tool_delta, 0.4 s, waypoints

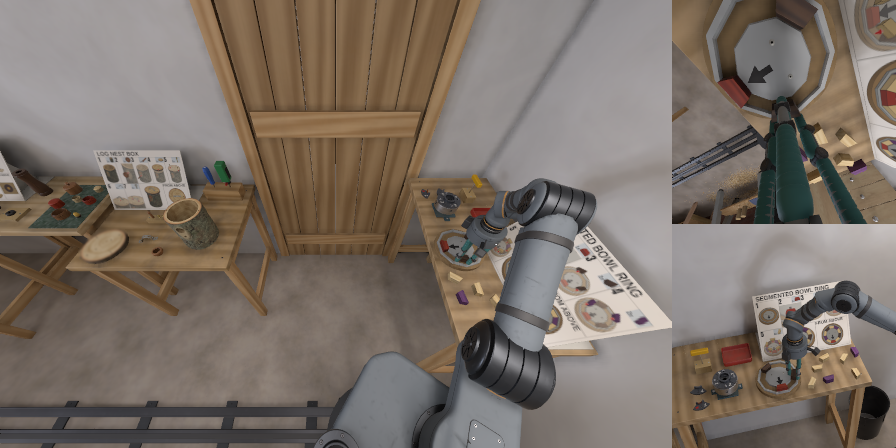R 493 766 449, 0 100 0, 98 0 21, 32. Base. Camera 822, 0 78 63, 100 0 0

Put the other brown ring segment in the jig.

R500500513500500501491 B500500500
